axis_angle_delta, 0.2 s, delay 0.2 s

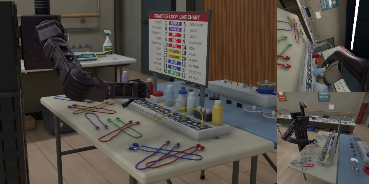R 453 -147 135, 52 49 -71, -8 85 53, 13, tips 12 21 104, 13 58 105, 6 37 62, -8 34 55, -18 32 50. Base. Camera 36 -1651 526, 24 94 -22, 97 -25 0

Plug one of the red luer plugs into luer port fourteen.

position: -2.9 3.4 -4.8; rotation: -0.46 -0.52 0.72 28.0; thumb: -0.1 -0.1 0.0; index: 0.0 0.0 0.0; middle: 0.0 0.0 0.0; ring: 0.0 0.0 -0.1; little: 0.0 0.0 -0.1
base: 0.0 0.0 0.0
